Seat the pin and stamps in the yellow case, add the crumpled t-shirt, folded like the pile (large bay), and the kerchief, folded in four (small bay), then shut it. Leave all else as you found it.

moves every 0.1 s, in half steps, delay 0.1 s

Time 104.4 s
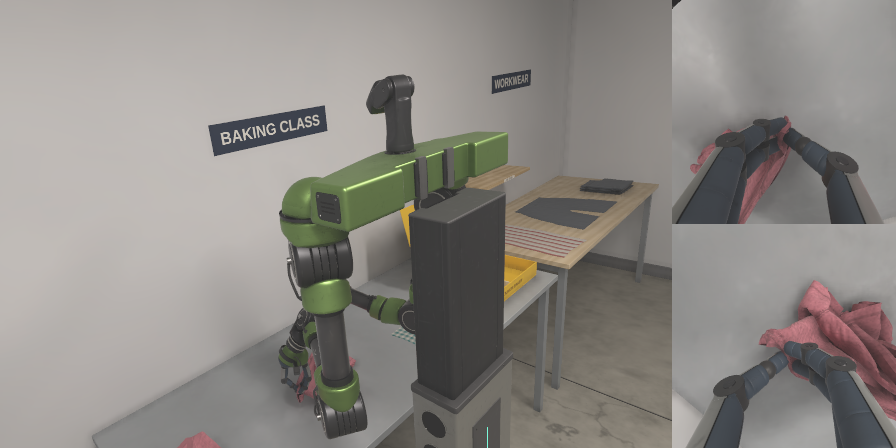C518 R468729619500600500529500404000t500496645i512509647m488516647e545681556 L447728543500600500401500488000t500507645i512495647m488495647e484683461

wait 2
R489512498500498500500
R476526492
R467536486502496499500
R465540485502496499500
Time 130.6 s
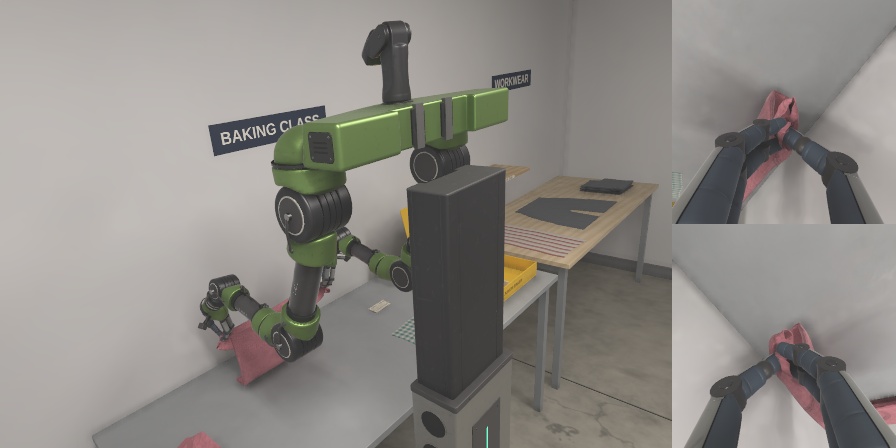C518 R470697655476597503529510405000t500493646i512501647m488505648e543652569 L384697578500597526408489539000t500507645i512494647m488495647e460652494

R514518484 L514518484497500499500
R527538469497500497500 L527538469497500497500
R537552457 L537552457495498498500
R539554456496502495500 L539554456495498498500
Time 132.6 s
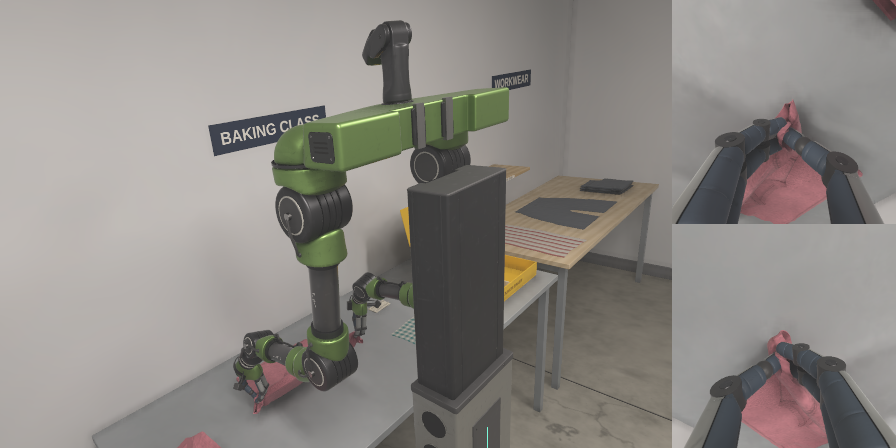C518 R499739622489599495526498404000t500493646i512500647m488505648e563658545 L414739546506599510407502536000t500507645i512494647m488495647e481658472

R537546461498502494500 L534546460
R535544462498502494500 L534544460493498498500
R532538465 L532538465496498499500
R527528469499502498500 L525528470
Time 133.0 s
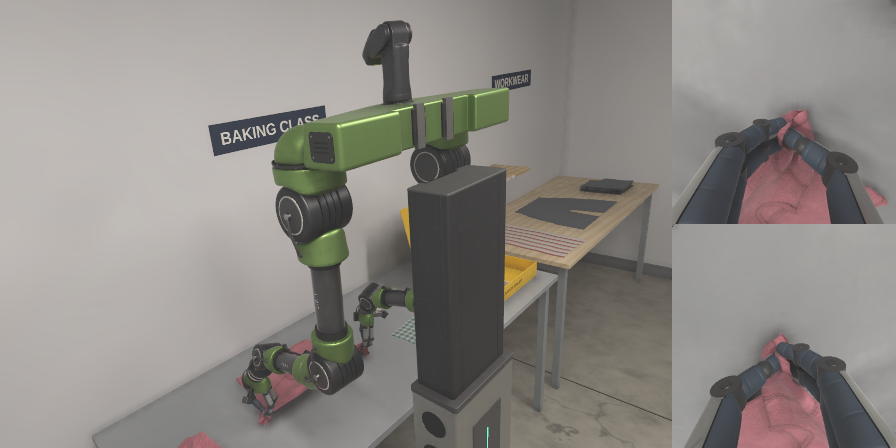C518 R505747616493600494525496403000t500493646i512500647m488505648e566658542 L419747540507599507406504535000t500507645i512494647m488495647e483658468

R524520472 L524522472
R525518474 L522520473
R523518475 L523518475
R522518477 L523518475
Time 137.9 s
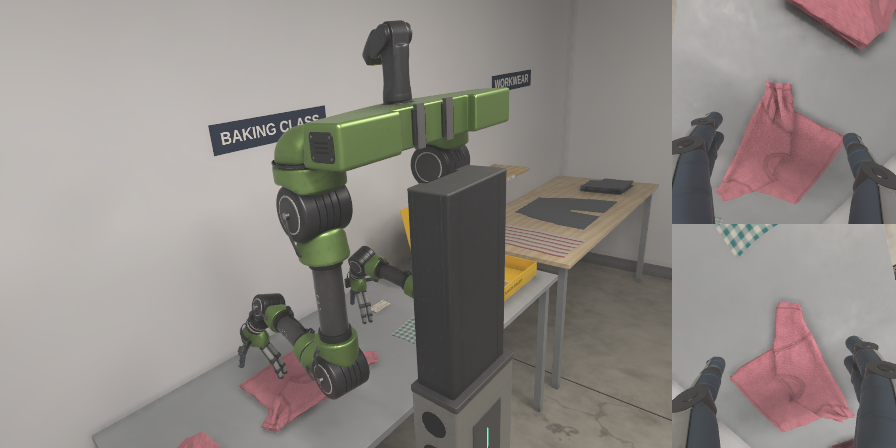C518 R500704615499600499532499405126t500425646i512574646m488574646e567657541 L420704544501600500409500542126t500575645i512426647m488426646e484658467

R474410510504494494500 L492410526497506503500
R476412509505494496500 L492410526496506506500
R476412509505494496500 L494410525496506506500
R477416508503496497500 L496416523495504504500
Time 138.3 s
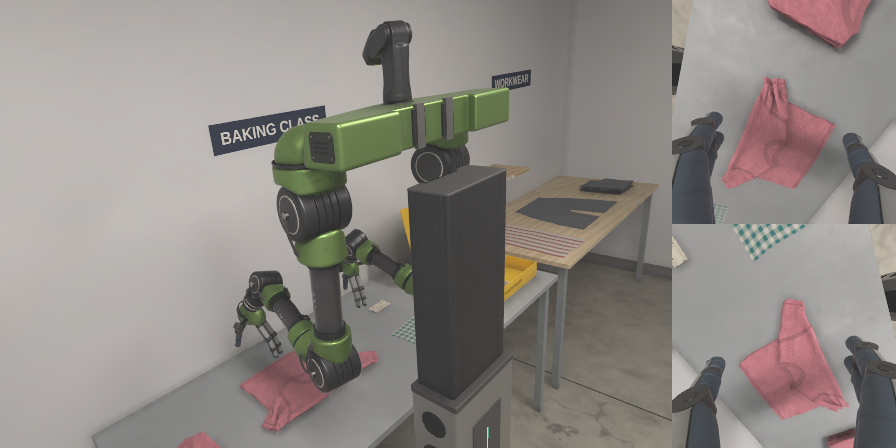C518 R495688617502600502536501407126t500425646i512574646m488574646e561658546 L419688549498600498411499545126t500575645i512426647m488426646e480658473

R485440505 L497440516497504503500
R492468501501498497500 L498470507
hold
R501498497
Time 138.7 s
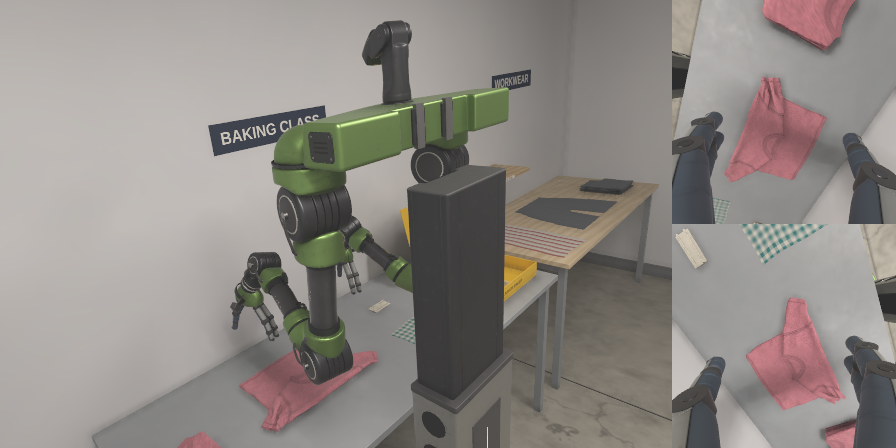C518 R492679619504600503537502407126t500425646i512574646m488574646e557657550 L418679552496600497412498547126t500575645i512426647m488426646e478657477

hold
hold
hold
L500500500
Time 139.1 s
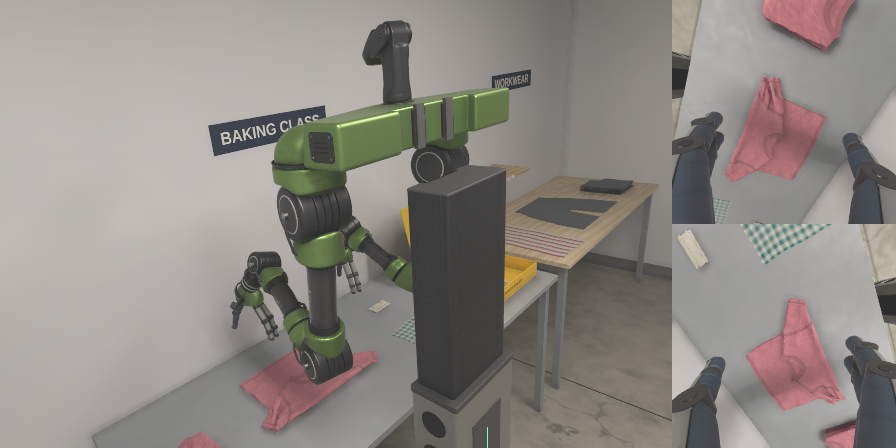C518 R493679619504600504538502407126t500425646i512574646m488574646e557657550 L418679552496600497412498547126t500575645i512426647m488426646e478657477

hold
R502500499
hold
hold
R499514496500502500500t500508500i500491500m500491500 L504514501t500491500i500508500m500509500
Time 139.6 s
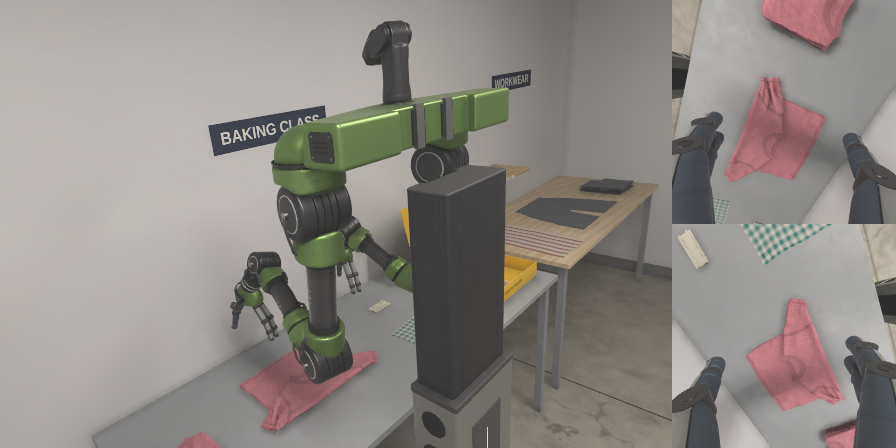C518 R493679619504600503538502407126t500425646i512574646m488574646e557657550 L418679552496600497412498547126t500575645i512426647m488426646e477657478

R494530496t500512500i500487500m500487500 L506530506502498499500t500487500i500512500m500512500
R492542495499504503500t500511500i500488500m500488500 L507542508t500488500i500510499m500511500
R492544495499504503500t500510500i500489500m500489500 L505544509502498499500t500489500i500510499m500511500
R492544495t500511500i500488500m500488500 L507546508500498500500t500488500i500511500m500511500
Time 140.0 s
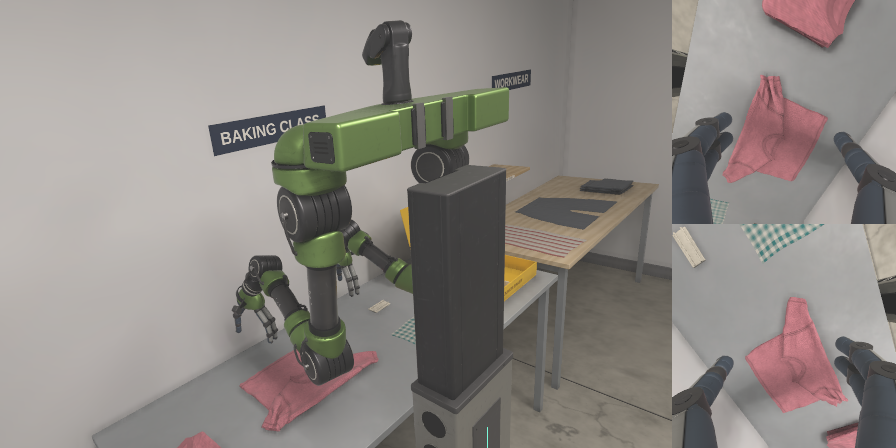C518 R491684618504600503536501407107t500437646i512561647m488561647e559658549 L419684553496600497411498546107t500562646i512438647m488438647e478657476

R492544495500504500500t500511500i500488500m500488500 L507544508500496500500t500488500i500512500m500511500
R490544495501504502500t500510500i500489500m500488500 L508544510t500489500i500512500m500511500
R492544495501504502500t500510500i500488500m500488500 L507544508501496497500t500488500i500511500m500511500
R492544495499504503500t500511500i500488500m500488500 L507544508t500488500i500512500m500511500
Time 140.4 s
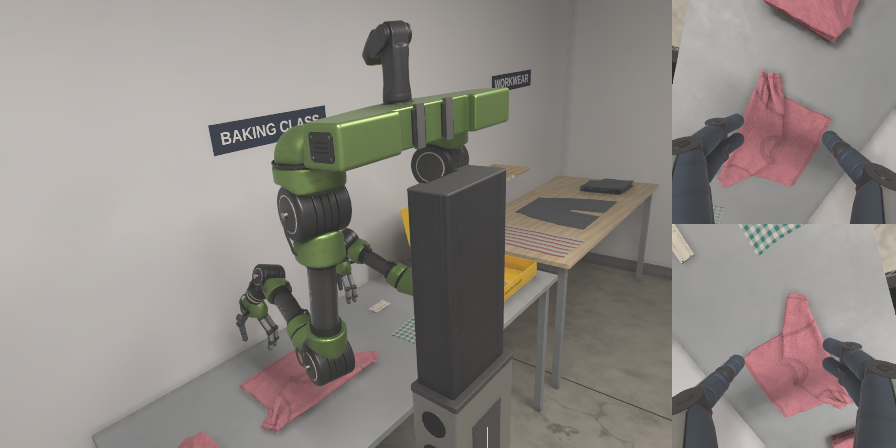C518 R490691618504600503534501406083t500448646i512548647m488548647e559658548 L419691555497600497410498545082t500549646i512451647m488450647e479657476

R492544495t500511500i500488500m500488500 L507544508502498499500t500488500i500512500m500511500
R492544495498504501500t500511500i500488500m500488500 L507544508502498499500t500488500i500512500m500512500
R492544495500504500500t500512500i500488500m500488500 L507544508t500488500i500512500m500512500
R492544495500504500500t500512500i500495500m500495500 L508544510502498499500t500495500i500511500m500512500
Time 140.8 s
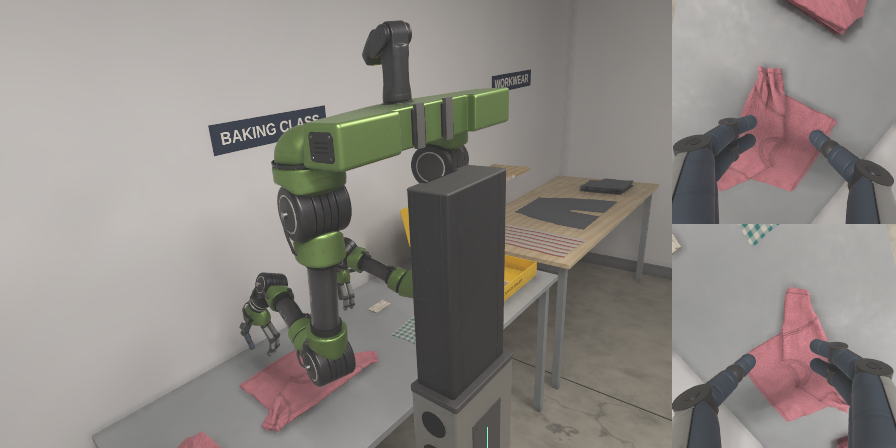C518 R488700617503600502532501405053t500463646i512533647m488532647e560658548 L421700557498600498410499543051t500533646i512466647m488465647e479657475

R492544495501504502500t500506500i500495500m500495500 L508544510t500495500i500505500m500506500
R492544495t500502499i500499500m500499500 L507544508502496499500t500498500i500501500m500501500
R492544495499504503500t500505498i500494499m500494499 L507544508t500493499i500503499m500503499
R490544495t500503500i500498500m500498500 L507544508t500499500i500501500m500501500
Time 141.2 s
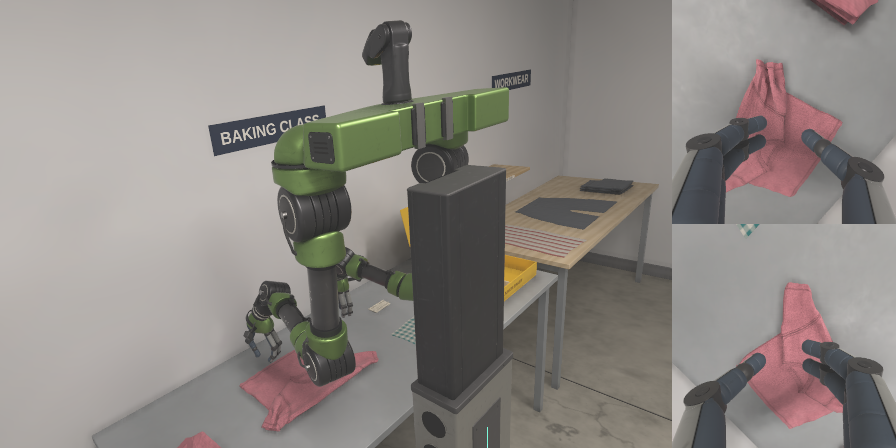C518 R486708616503600502530501405039t500471646i512527647m488527647e559658548 L422708559498600498409499542037t500527646i512473647m488473647e479657476

R490544497500504500500t500505499i500497499m500497499 L507544508500498500500i500502500m500502500
R490544497500504500500t500500501i500500501m500501500 L507544508
R492544495501504502500i500501500 L508544510502496499500
R492544495499504503500i500501500 L508544510
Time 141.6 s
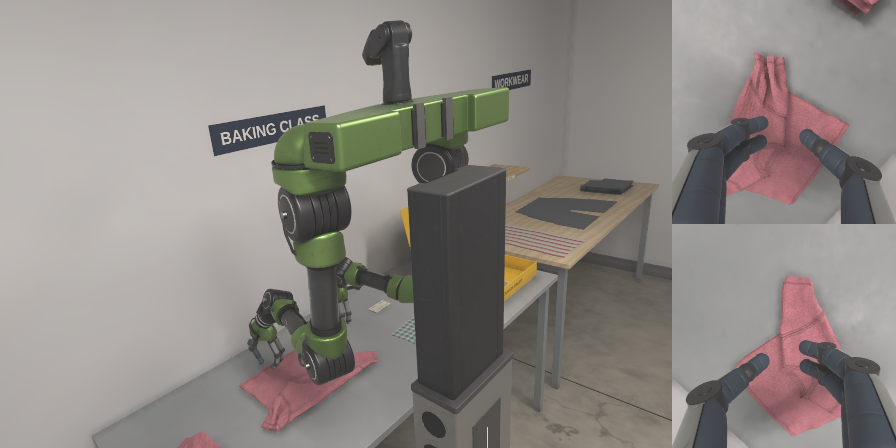C518 R484716616502600501527500404033t500475645i512525647m488524646e558657549 L423716560499600498409500540034t500526646i512475647m488475647e479657477

R492544495499504503500 L508544510502496499500
R492542495500504500500 L507544508
R492544495500504500500 L507544508502498499500
R492544495501504502500 L507544508502498499500
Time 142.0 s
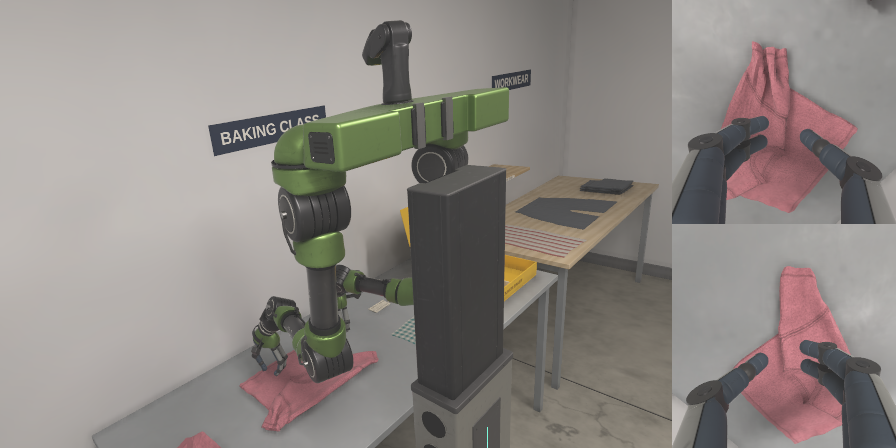C518 R483724615502600501525500403034t500474646i512525646m488525646e556657550 L424724562499600499408500539034t500526646i512475647m488475647e478657479

R492544496501504502500 L507544508
R492544495499504503500 L507542508502496499500
R492544495 L507542508
R492544495498504501500 L508544510
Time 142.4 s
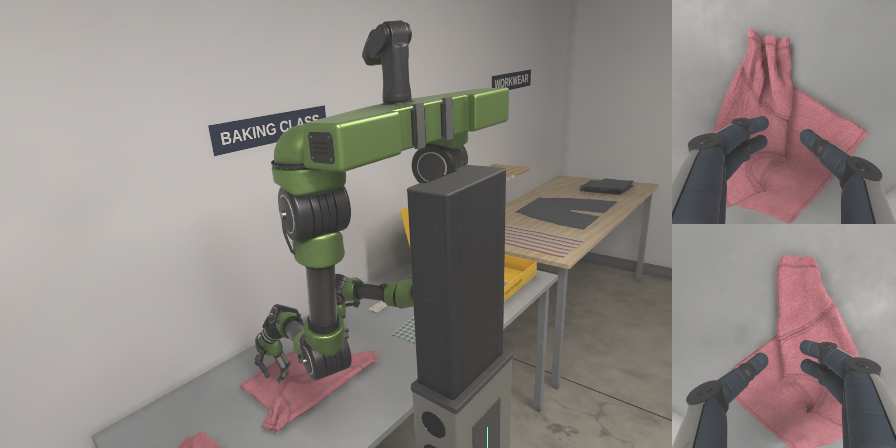C518 R481732615501600500523500403034t500474646i512525646m488525646e554657551 L425732564500600500407500537034t500526646i512475647m488475647e477657481

R492540496500504500500 L507542508500498500500
R492526496 L504528505
R497514497
R499502498501500502500 L502502499
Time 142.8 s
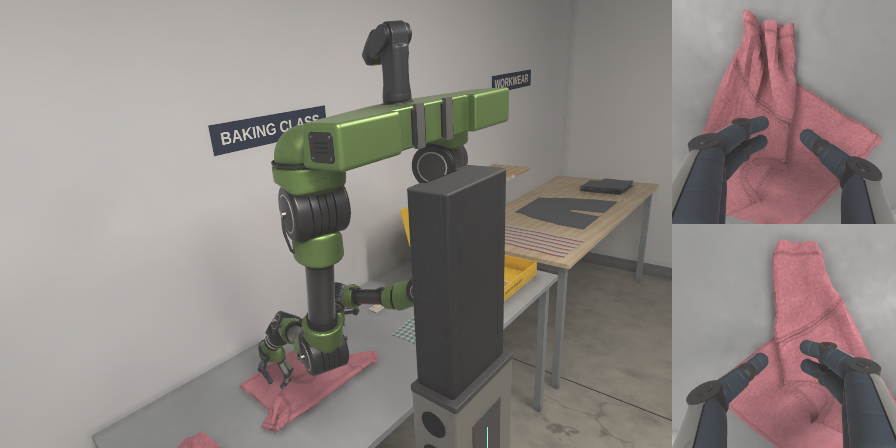C518 R480739614501600500521500402034t500474646i512525646m488525646e552657552 L426738565500600500407500536034t500526646i512475647m488475647e476656484

hold
hold
hold
hold
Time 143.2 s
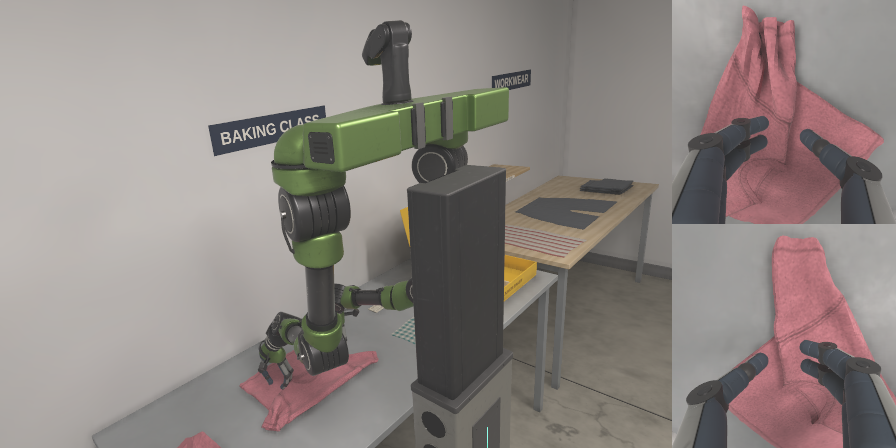C518 R479739614500600500521500402034t500474646i512525646m488525646e552657552 L426739565500600500407500536034t500526646i512475647m488475647e476656484

R499512498 L500510500
R499522498 L501522502
R499530498 L503530501
R497530499 L503530503
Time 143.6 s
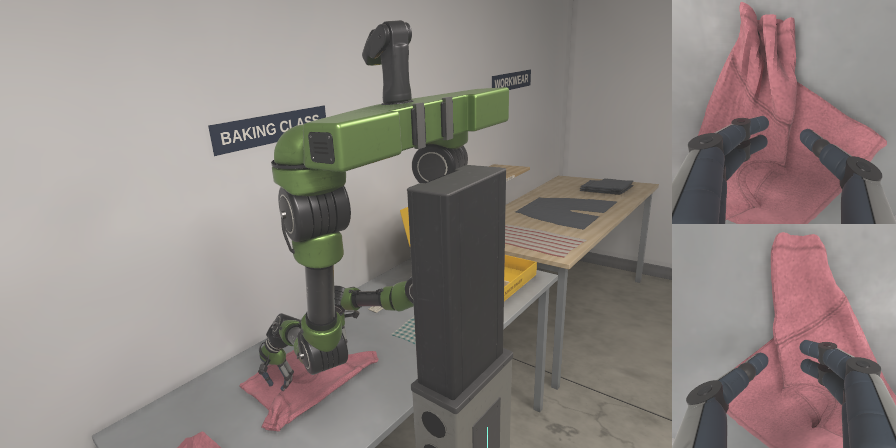C518 R479741614500600500521500402034t500474646i512525646m488525646e551657553 L426741566500600499407500536034t500526646i512475647m488475647e476656485

R499532498 L503530503
R499532498 L503530503
R499534498 L503532501
R497532499 L503532501
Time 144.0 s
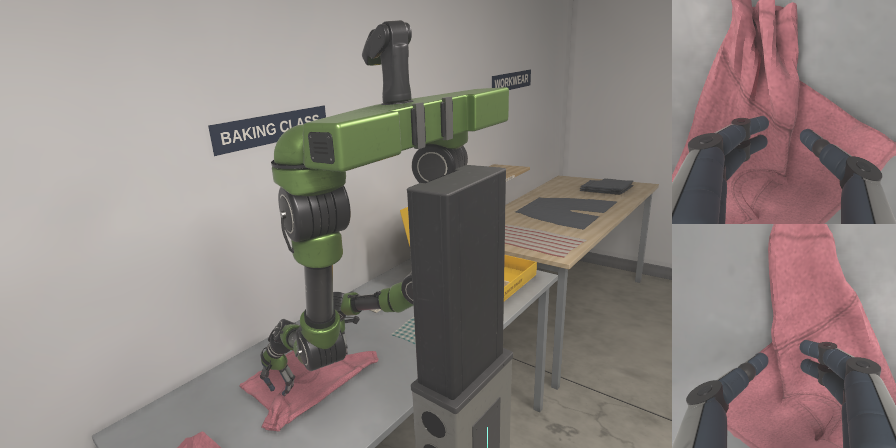C518 R479748614500600500521500402034t500474646i512525646m488525646e548656554 L426748566500600500407500536034t500526646i512475647m488475647e474656488

R497532499 L501530504
R500530500 L503528503
R500520500 L503520501
hold
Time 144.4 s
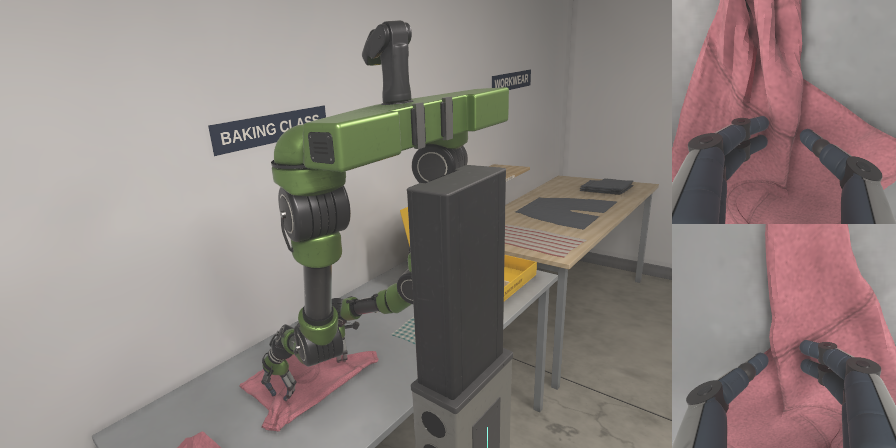C518 R478754614500600500521500402034t500474646i512525646m488525646e545655556 L426753567500600499407500536034t500526646i512475647m488475647e473655492

R501502497
hold
hold
hold
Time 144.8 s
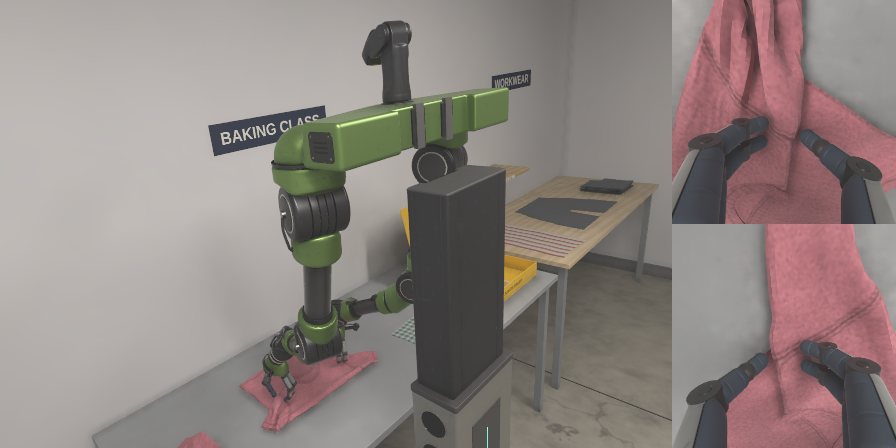C518 R478754614500600500521500402034t500474646i512525646m488525646e545655556 L426753567500600500407500536034t500526646i512475647m488475647e473655492

R502498499
Rt500506499i500495500m500496500 Lt500494500i500505500m500505500
hold
Rt500506500m500496500 Lt500494500i500505500m500505500
Rt500504500i500495500m500496500 Lt500494500i500505500m500505500
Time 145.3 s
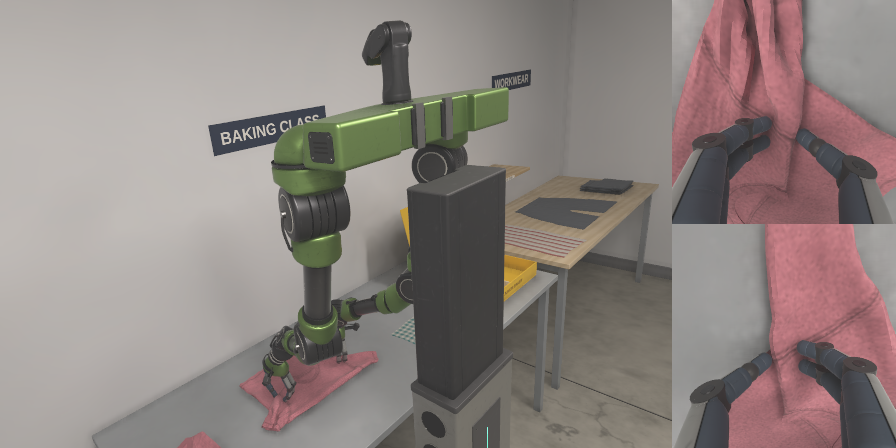C518 R478754614500600500521500402026t500479645i512522646m488522646e545655556 L426753567500600500407500536026t500521646i512479647m488479647e473655492

Rt500504500m500496500 Lt500494500i500505500m500505500
Rt500505500i500495500m500496500 Lt500494500i500505500m500505500
Rt500505500i500495500m500496500 Lt500494500i500505500m500505500
Rt500505500i500495500m500496500 Lt500494500i500505500m500505500
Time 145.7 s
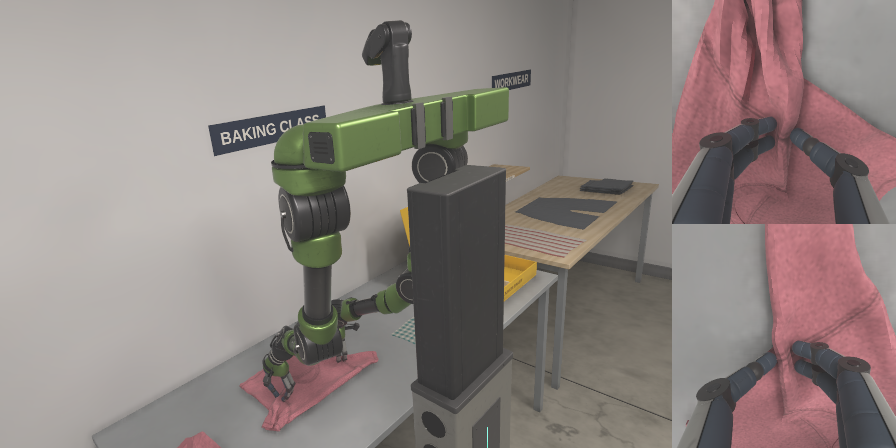C518 R478754614500600500521500402015t500485645i512516646m488517646e545655556 L426753567500600500407500536012t500514646i512485647m488485647e473655492

Rt500505500i500495500m500496500 Lt500494500i500505500m500506500
Rt500505500i500495500m500496500 Lt500494500i500505500m500506500
Rt500505500i500495500m500496500 Lt500494500i500505500m500506500
Rt500505500i500495500m500496500 Lt500494500i500505500m500506500
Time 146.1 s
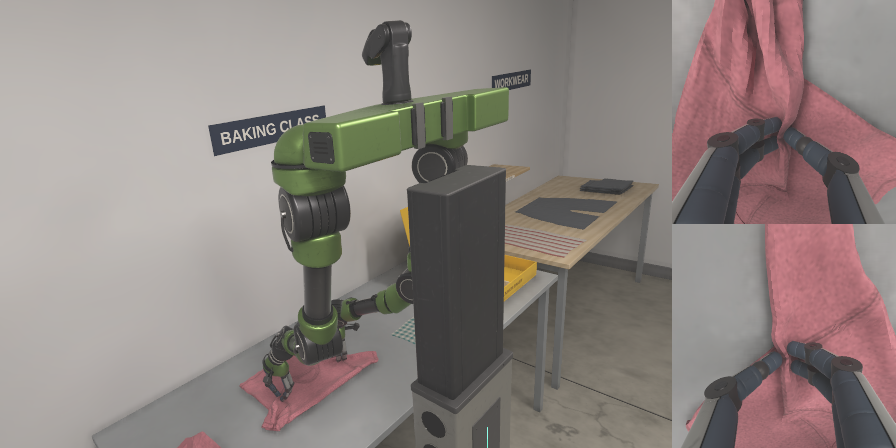C518 R478754614500600500521500402006t500490645i512511647m488514646e545655556 L426753567500600500407500536000t500508646i512490647m488490647e473655492

Rt500505500i500495500m500496500 Lt500494499i500506499m500506499
Rt500505500i500495500m500495500 Lt500497499i500507499m500507499
Rt500505500i500495500m500495500 Li500508499m500508499
Ri500494500m500495500 Lt500492496i500506497m500506497
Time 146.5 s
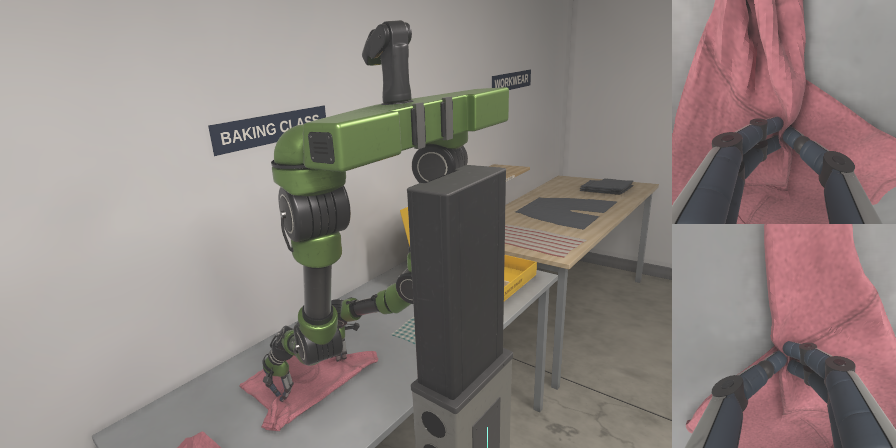C518 R478754614500600500521500402000t500494646i512507648m488509647e545655556 L426753567500600500407500536000t500508647i512492648m488493648e473655492

Rt500502499i500493499m500494500 Lt500481491i500513494m500513494
Rm500493499 Lt500473485i500519490m500519490
Ri500496498m500492499 Lt500473484i500520489m500521489
Rt500509496i500493496m500494497
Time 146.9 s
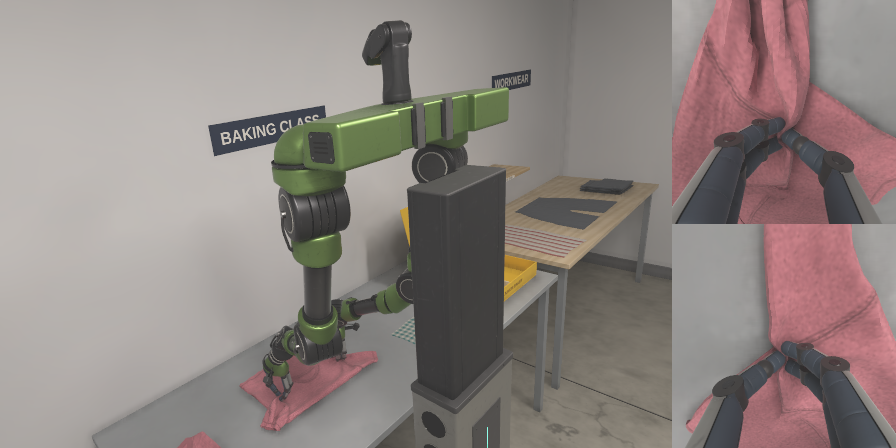C518 R478754614500600500521500402000t500493647i512505648m488506648e545655556 L426753567500600500407500536000t500505646i512493647m488494648e473655492

Rt500518491i500486493m500488493 Li500520490
Rt500526486i500480490m500482490
Rt500527484i500479489m500480489
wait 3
R501488497 L501488497
R501478496500498500500 L502478495502502499500
R502470495500496500500 L502470495502504499500
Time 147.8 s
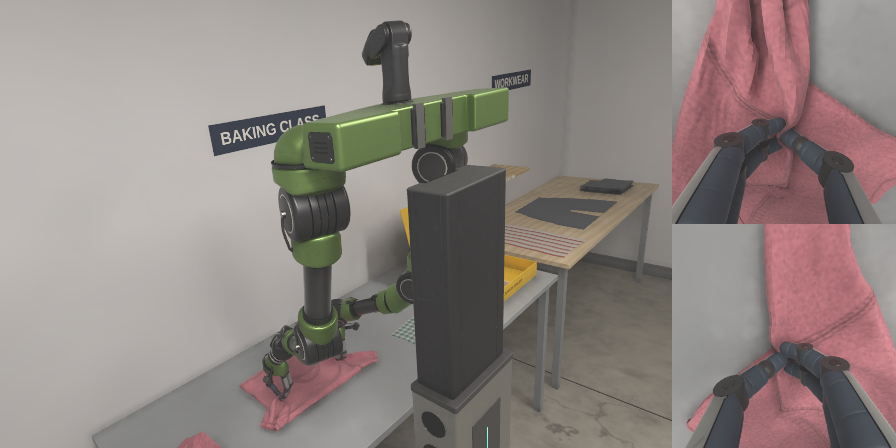C518 R478752614500600500521500402000t500494646i512504647m488506647e546656556 L426752567500600500407500536000t500505646i512493647m488494648e473655491

R502468495 L502468495500504500500
R502468495500496500500t500525485 L502468495500504500500
R501470496 L503470497500504500500
R499478498 L501478497
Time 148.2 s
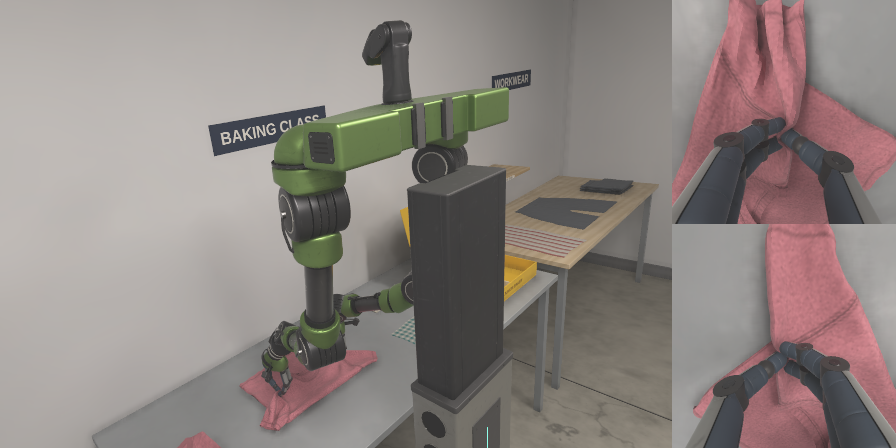C518 R479747613500600500524500403000t500494646i512504647m488506647e549656554 L427746566500600500408500539000t500505646i512493647m488494648e475656487

R501488497500498500500
hold
L502498499
hold
hold
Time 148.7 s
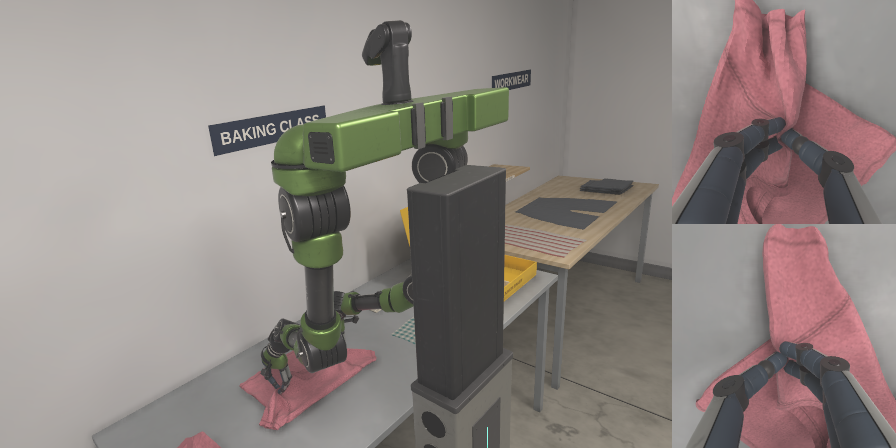C518 R479746613500600500524500403000t500494646i512504647m488506647e550656553 L427745566500600500408500539000t500505646i512493647m488494648e475656486

hold
R511482490504498505500 L508482487505500502500
R520466478506494511500 L515466476510502505500
R527452469509492514500 L522456467515502507500
R530448466509492514500 L524452461515504507500
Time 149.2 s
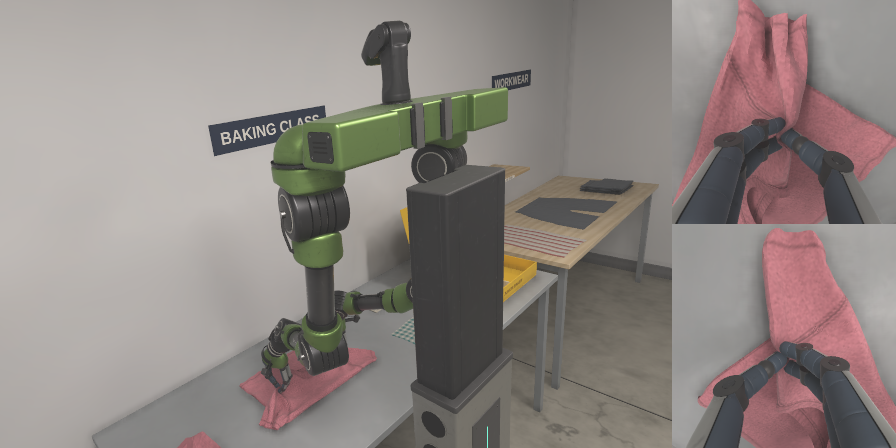C518 R480743611497600502526503404000t500494646i512504647m488506647e557657549 L428742564499600504408497539000t500505646i512493647m488494648e478657478

R530448466509492514500 L522450462515504507500
R528452466509492514500 L522452462515504507500
R533458461510492516500 L528460460516502509500
R537466455512494517500 L534466452518502508500
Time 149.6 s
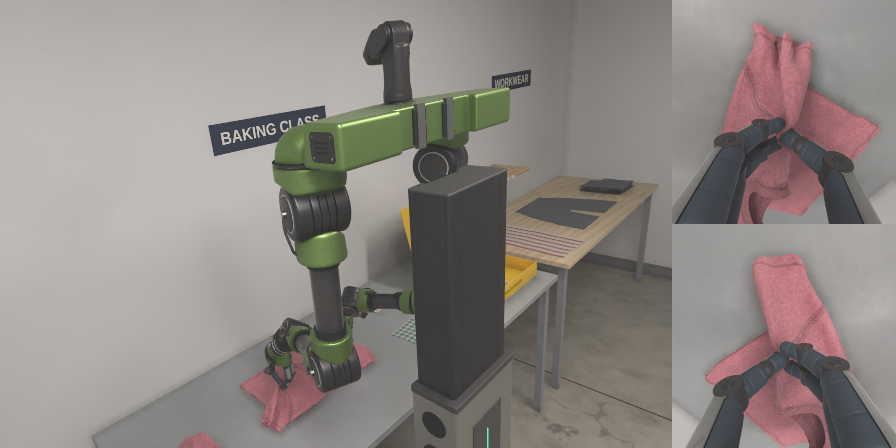C518 R485734606488599507530511405000t500495646i512504647m488506647e570657541 L432733558494599513409489541000t500505646i512493647m488494648e484658465

R543470448512496517500 L540470445519502510500
R544470446512498517500 L543470442519504510500
R545470443512498517500 L543472444519504510500
R545476443512498517500 L543476442519504510500
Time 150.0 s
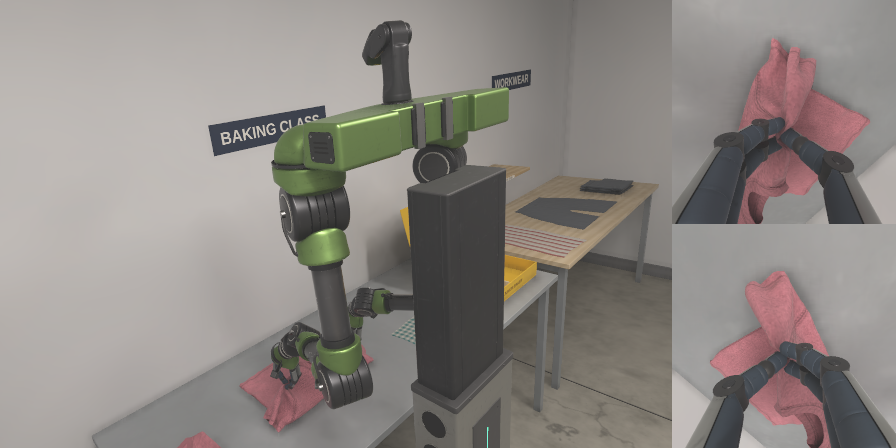C518 R492728597478596514531521407000t500495646i512504647m488506647e585654534 L439728549488596524411479541000t500505646i512493647m488494648e490655448

R553500434514496516500 L551500435517504513500
R560526425514496514500 L560526425516504514500
R567546416516496514500 L567544416514504516500
R567552414515496512500 L567552416514504514500
